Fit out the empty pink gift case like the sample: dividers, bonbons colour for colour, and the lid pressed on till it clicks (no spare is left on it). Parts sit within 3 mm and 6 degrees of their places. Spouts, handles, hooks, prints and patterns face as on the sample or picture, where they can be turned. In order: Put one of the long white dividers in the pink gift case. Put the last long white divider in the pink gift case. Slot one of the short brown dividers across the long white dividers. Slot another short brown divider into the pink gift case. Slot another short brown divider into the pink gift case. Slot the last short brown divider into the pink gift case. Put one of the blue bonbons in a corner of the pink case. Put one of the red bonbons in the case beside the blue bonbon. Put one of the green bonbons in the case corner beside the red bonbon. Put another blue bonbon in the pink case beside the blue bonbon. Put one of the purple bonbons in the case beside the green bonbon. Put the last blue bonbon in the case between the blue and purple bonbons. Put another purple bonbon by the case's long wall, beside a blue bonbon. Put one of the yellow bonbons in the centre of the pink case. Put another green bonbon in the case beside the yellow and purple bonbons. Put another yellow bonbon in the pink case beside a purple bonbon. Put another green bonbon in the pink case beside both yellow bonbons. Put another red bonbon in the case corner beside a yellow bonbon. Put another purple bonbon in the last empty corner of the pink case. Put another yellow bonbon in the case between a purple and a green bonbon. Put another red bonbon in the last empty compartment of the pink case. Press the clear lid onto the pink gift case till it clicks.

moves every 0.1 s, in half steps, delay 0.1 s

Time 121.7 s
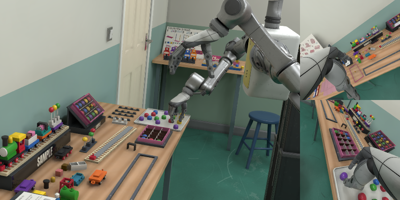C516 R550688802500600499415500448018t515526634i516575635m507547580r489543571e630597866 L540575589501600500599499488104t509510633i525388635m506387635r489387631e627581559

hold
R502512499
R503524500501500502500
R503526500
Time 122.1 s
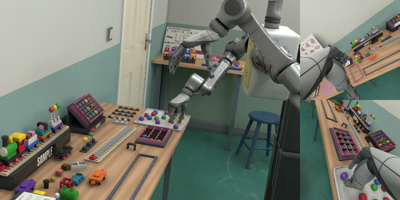C516 R550691801500600500415500448018t515526634i516575635m507547580r489543571e630599865 L540575589501600500599500488104t509510633i525388635m506387635r489387631e627581559

R501524502
R502514499
hold
hold
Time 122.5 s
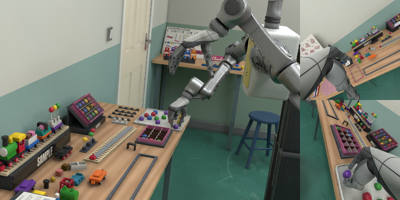C516 R550694801500600500415500448018t515526634i516575635m507547580r489543571e630602864 L540575589501600500599499488104t509510633i525388635m506387635r489387631e627581559

Rt500501500i500499500
R501500502t501504500i500496500
hold
Rt501503500i500495500
Rt500503500i500495500
Ri500495500
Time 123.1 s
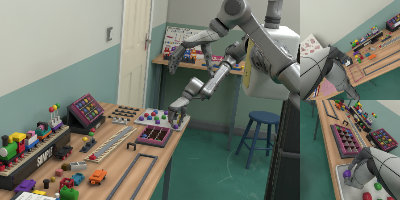C516 R550695801500600500415500448012t515530634i517571635m507547580r489543571e630602864 L540575589501600500599499488104t509510633i525388635m506387635r489387631e627581559

Rt500503500i500495500
Rt500501500i500497499
Rt500506499i501494498m500500497r500500498
Rt500507498r500500497
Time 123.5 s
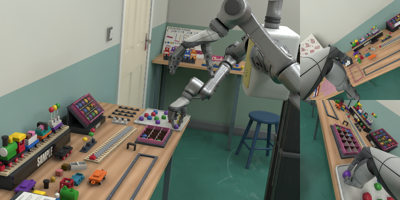C516 R550695801500600500415500448010t515531634i517567635m507547579r489543571e630602864 L540575589501600500599500488104t509510633i525388635m506387635r489387631e627581559

R503496500t501508498i501493498m500500496r500500497
R503482500t501508498m500500497r500500497
R500466500t501507498m500500497r500500497
R497448490t500507498m500500497r500500497
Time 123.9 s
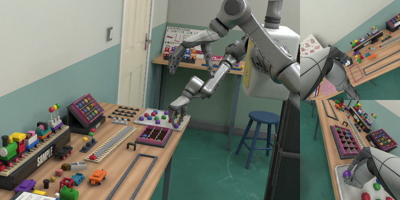C516 R550691801499600500415500448009t516532634i517567635m507547575r489544566e630599865 L540575589501600500599499488104t509510633i525388635m506387635r489387631e627581559

R491442474
R477460448t500507499m500500497r500501497
R466482423
R462494412t500507499m500500497r500501498e431560472
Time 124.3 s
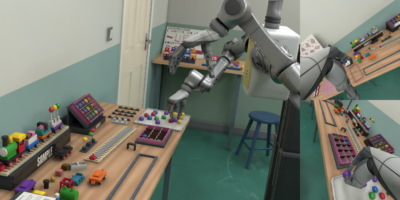C516 R545683790500600500415500448009t516532634i517567635m507548572r489544563e623602864 L541575589500600500599500488104t509510633i525388635m506387635r489387631e627581559

R459498406
R459498406
R461498407
R461498407
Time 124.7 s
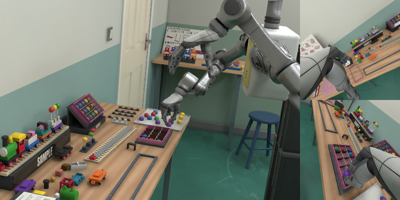C516 R536683769500600500415500448009t516532634i517567635m507548570r489545562e608616854 L540575589501600500599499488104t509510633i525388635m506387635r489387631e627581559

R460500410
R466510423
R476524441
R488532468e480526467
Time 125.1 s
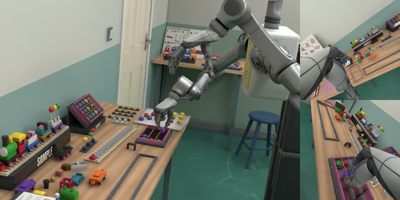C516 R529685752500600500415500448009t516532634i517567635m507548570r489545562e596628841 L540575588501600500599499488104t509510633i525388635m506387635r489387631e627582559

R498532488e494514484
R503520500e502510493
R503506503e503506497
hold
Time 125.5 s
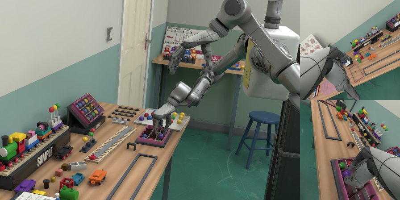C516 R528690751500600500415500448009t516532634i517567635m507548570r489545562e596630839 L541575589500600500599500488104t509510633i525388635m506387635r489387631e627582559

hold
R501502502
R500504500t500505499i501495499r500501500
Rt500502500i500498500
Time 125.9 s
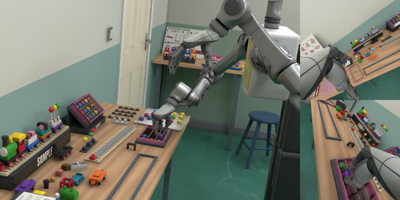C516 R528691750500600500415500448009t516532634i517567635m507548570r489545562e596630839 L540575589501600500599499488104t509510633i525388635m506387635r489387631e627582559

Rt500499500i500501500r500499500
Rr500499500
Rt500499500i500501500
Rt500499500i500501500
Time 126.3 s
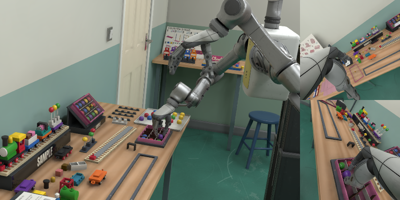C516 R528691750500600500415500448011t515530635i517569635m507548570r489545562e596630839 L540575589501600500599500488104t509510633i525388635m506387635r489387631e627582559

Rt500498500i500502500
hold
Rt500499500m500500502r500500503
hold
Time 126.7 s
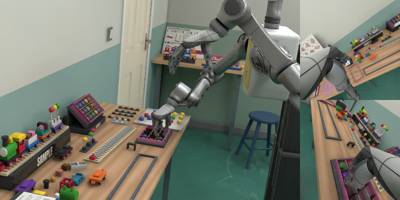C516 R528691750500600500415500448013t515529634i517570635m507548570r489544563e596630839 L540575589501600500599499488104t509510633i525388635m506387635r489387631e627582559

R503496503i500501500m500500502
R503482503t500497500i500503500m500500502r500499502
R501468510i500503500m500500502r500499504
R496470535500496500500m500500502r500499505
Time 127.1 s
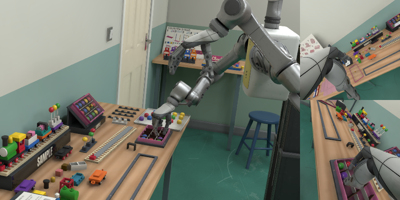C516 R528687751500600500415500448017t515527634i517573636m507547573r489544567e595628840 L540575589501600500599499488104t509510633i525388635m506387635r489387631e627582559

R491480563500494500500m500500502r500500504
R489490586500494500500i499501500m500500502
R488498600500494500500m500500502r500500501
R487504603499494498500m499500502r500500501
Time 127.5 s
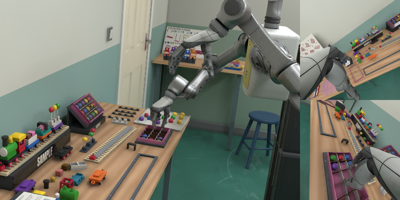C516 R525685768500600500417500444018t515527634i516575636m507547575r489543571e599616851 L540575589501600500599500488104t509510633i525388635m506387635r489387631e627582559

R485504602499494498500m499500502
R485504602500494500500m500500502e510428536
R486504604500494500500m500500502
R486504604500494500500m500500502
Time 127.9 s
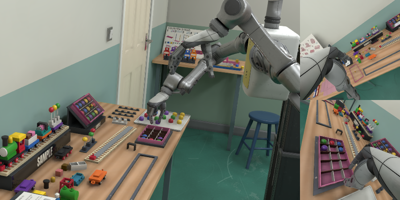C516 R521686791500600500420500440018t515527634i516575636m507547577r489543571e602601859 L540575589500600500599500488104t509510633i525388635m506387635r489387631e627582559

R486504601500494500500m500500502
R486504601500492500500m500500502
R486504598500492500500
R489502580
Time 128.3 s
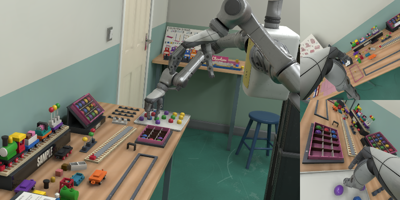C516 R517688813500600499424500435018t515527634i516575636m507547579r489543571e599586862 L541575589500600500599500488104t509510633i525388635m506387635r489387631e627582559

R494500558502498499500
R495500549502496499500
R493500548
R494500542
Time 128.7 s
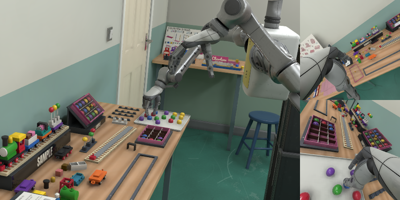C516 R515688825500600500425499434018t515527634i516575636m507547580r489543571e591575861 L540575589500600500599500488104t509510633i525388635m506387635r489387631e627582559

R499500533502498499500
R503500519
R502498506
hold
